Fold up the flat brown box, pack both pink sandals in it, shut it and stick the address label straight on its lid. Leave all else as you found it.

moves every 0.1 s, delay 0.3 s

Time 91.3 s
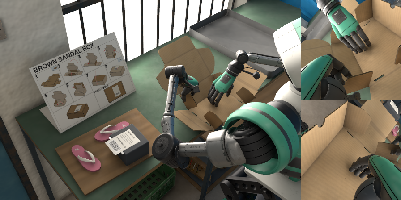C543 R586757522502599514424511436070t515504625i521589626m504590625r488590622l473592608e682707513 L546741510494600506425499434014t515474624i515434625m506457574r490460566l478461559e518712413

Lt500496500i500504500
Ri500509500 Lt500496500i501505500
Lt500496500i501505500
Lt500496500i501505500
Ri500509500 Lt499496500i500505500
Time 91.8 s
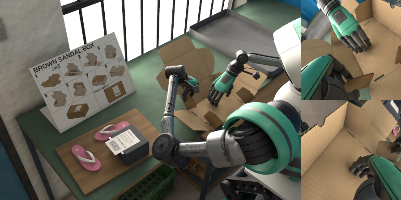C543 R586757522502599514424511436070t515504625i521590624m504589625r488590622l473592608e682707513 L546741510494600506425499434004t515468624i516440626m506457575r490460566l478461559e518712413

Lt499496500i500505500
Lt500496500i500505499
Lt500495500i500503499
Lt501493497i501508497m500500499r500500499
Ri501509500 L499501500t503481492i504521491m500500497r500500497l501500498
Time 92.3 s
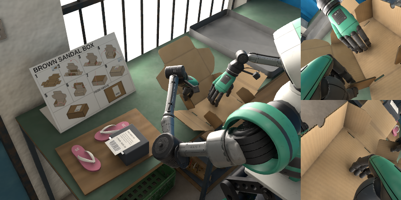C543 R586757522502599514424511436070t515504625i521589625m504589625r488590622l473592608e682707513 L546741510494600506425499434000t515463625i516447626m506457575r490460566l478461559e518712413

L502501497501500500500t504470484i507532482
Ri501509499 L505501494501500501500t504468483i507533480m500500497r500500497l501500497
L507501492502500502500t505468483m500500497r500500497
L508502491503500504500m500500497r500500497l501500498
L508504491504500505500m500500497r500500497l500500498
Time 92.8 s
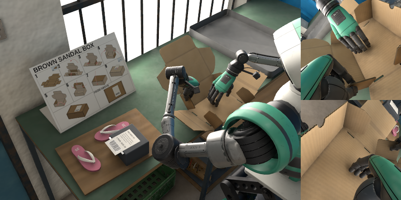C543 R586757522502599514424511436070t515504625i521589626m504589625r488590622l473592608e682707513 L547741508493599507425500434000t515460624i517449625m506457571r490460563l479461557e518712411

L508505490505500505500m500500497r500500497l500500498
L508506491505501505500
L507507491505501505500m500500497r500499498l500499498
Ri500509499 L507508491505500505500
L507509491505500505500
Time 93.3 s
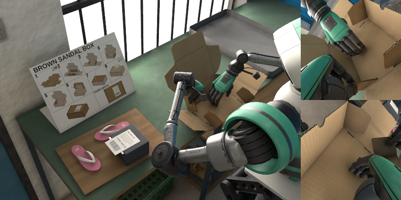C543 R586757522502599514424511436070t515504625i521589626m504589625r488590622l473592608e682707513 L551742504485598516425499434000t515460624i517449625m506456567r490460559l479461554e517715404

L507510492505500505500m500499498r500499498l500499499
L505511493504500504500
L505512494503500503500
L504512495502500503500r499498499l500499499
L502510497
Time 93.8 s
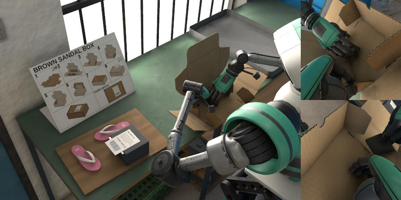C543 R586757522502599514424511436070t515504625i521589625m504589625r488590622l473592608e682707513 L555745500477594526425500434000t515460624i517449625m506455563r490459557l478459552e517717397

hold
Ri501509499
hold
R501506500
R502488499
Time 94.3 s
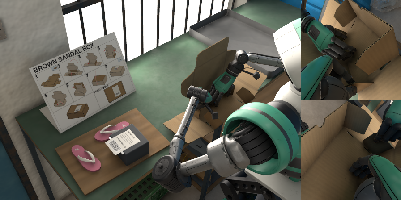C543 R586757522502599514424511436070t515504625i521589625m504589625r488590622l473592608e682707513 L556747498474592529425500434000t514460623i517449625m506455563r490457556l478458551e518718395

R504466497502500498500
R511451499502499504500i500498500
R520452500502498510500i500493501 L499506500499500500500
R528461503502498515500i500493501
R531469504502497517500e554425489
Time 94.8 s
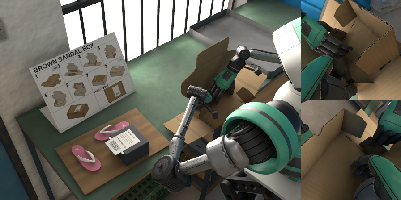C543 R588746521502599516424512436074t515504625i521597625m504589625r488590622l473592608e685703515 L556747498475592529425500434000t514460623i517449625m506455563r490457556l478458551e518719395

R527476502502496516500
R521480502502497514500e522394488 Lt507468484i507531482
R518484504502498512500e509415484
R518485508502500511500
R516487507501500509500
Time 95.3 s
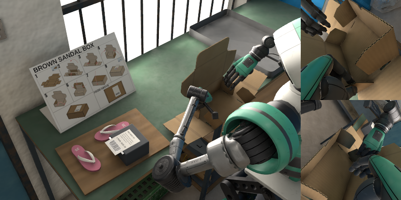C543 R601730522475595520427495432070t515504625i521590626m504589625r488590622l473592608e706664510 L556747498474592529425500434000t514461624i517450625m506455563r490457556l478458551e518719395

R511493504500500506500
hold
hold
hold
hold
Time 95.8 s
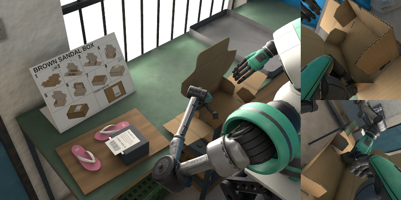C543 R606725524462590522429487431070t515504625i521590626m504589625r488590622l473592608e709649502 L556747498474592529425500434000t514461624i517450625m506455563r490457556l478458551e518719395

R500500501t500496500i498504500m500490498r500494499l500499500
Rt500491500i496510500m501469484r500475492l502483503 Lt507467483
Rt500486499i495512499m501461466r501455471l505459493
Rt500488499i496510498m502470457r502460456l507450467
Rm501486468r502480457l504470453
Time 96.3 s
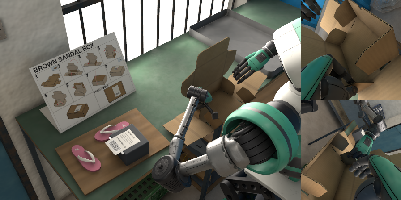C543 R606725524463590521429487431070t515500625i519596626m504574620r488579620l473586610e709649502 L556747498474592529425500434000t514461624i517450625m506455563r490457556l478458551e518719395

Rr501495478l501492463
Rm500499495
Rr500500498
R501503500t500504501i500495501r500501496l500500498
R506508498500499501500t500510501i500490501
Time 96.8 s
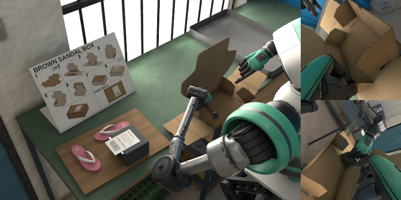C543 R606725524463590521429487431071t515488623i515605624m506543575r490539570l479539563e709649502 L556747498474592529425500434000t514461624i517450625m506455563r490457556l478458551e518719395

R509512496499499502500t500514501i500488501
R511514495t500513500i500487500
R510516496498499501500t500511500i500487500e505507497
R509516497498499501500t500512500i500488500
R506517499t500513500i500487500
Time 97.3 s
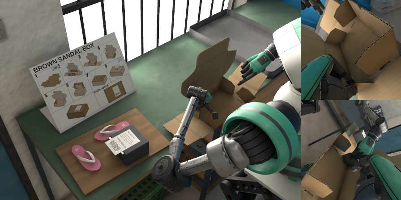C543 R609729522461590520430485430050t515503625i515591625m506544575r490540566l479539560e710649501 L556747498474592529425500434000t514461624i517450625m506455563r490457556l478458551e518719395

R502518502499500501500t500511500i500488500
R497518504t500509500i500490500
R495518506500500500500t500508500i500495500 Lt508467483
R495517506t500501500i500497500
R495517506t501511498i501487497m500500498r500500498l500501498
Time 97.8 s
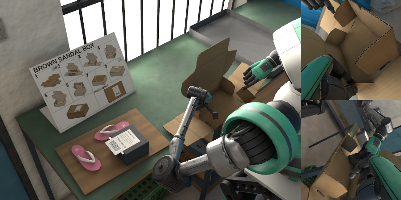C543 R612737521459589518431482430024t515519625i516572625m506543575r490540566l479539560e711653501 L556747498474592529425500434000t514461624i517450625m506455563r490457556l478458551e518719395

R495515506t500501500i499500500m501500500r500500501l500501500
R496512505t500509498i500493498m500500499r500500499l501500499
R498508503t499497500i499506501m500500501r500500501l501500501
hold
Rt500496501
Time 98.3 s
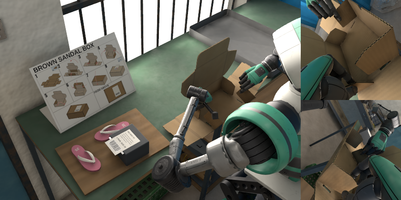C543 R609745524459589518431482430011t516528624i516564624m506543574r490540566l479539559e709662506 L556747498474592529425500434000t514461624i517450625m506455563r490457556l478458551e518719395

R500501500
hold
Rt500505500i500496500
hold
Ri500496500
Rt500503500i500496500
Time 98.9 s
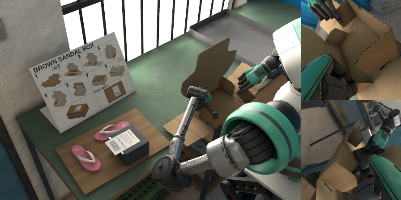C543 R609746525459589518431483430015t515526624i515568625m506543574r490540566l479539560e709663507 L556747498474592529425500434000t514461624i517450625m506455563r490457556l478458551e518719395

Rt500503500i500496500
Rt500503500i500496500
Rt500503500i501496500
Rt500503500i501496500
Rt499503500i500495500
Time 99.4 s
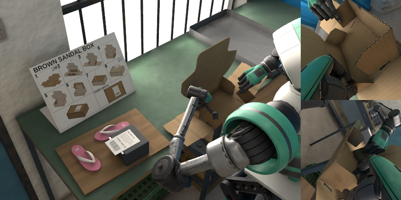C543 R609746525459589518431483430005t515533624i515561625m506543574r490540566l479539560e709663507 L556747498474592529425500434000t514461624i517450625m506455563r490457556l478458551e518719395

Rt500504500i500496500
Rt500504500i500495500
Rt500504500i500500499
Rt500504500i500500499
Rt500504500
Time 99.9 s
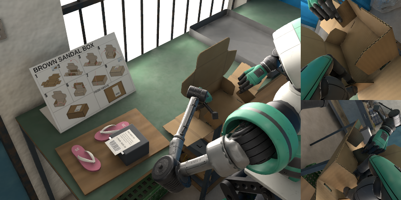C543 R609746525459589518431483430000t515538624i516556626m506543574r490540566l479539560e709663507 L556747498474592529425500434000t514461624i517450625m506455563r490457556l478458551e518719395

Rt500504498i501493498
Rt502516493i504480493m500500498r500500497l500500498 Lt509467482i507530482
Rt504528486i506470485m500500497
Rt504531483i502468481m500500497r500500497l500500497
Ri499468480m500500497r500500497
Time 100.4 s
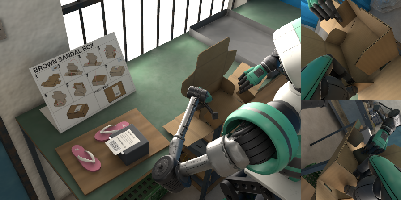C543 R609746525459589518431483430000t515541624i521554625m506544573r490540565l479539559e709663507 L556747498474592529425500434000t515461624i517450625m506455563r490457556l478458551e518719395

Rt507530484m500500497r500500497l501501498
R499501503498499498500i506468481m500500497r500500497l501501498
R496502505494499495500t509530484m500500497r500500497l500501498
R495504507491500492500
R494505508490500491500t509528486i506470484m500500497r500501497l500500498
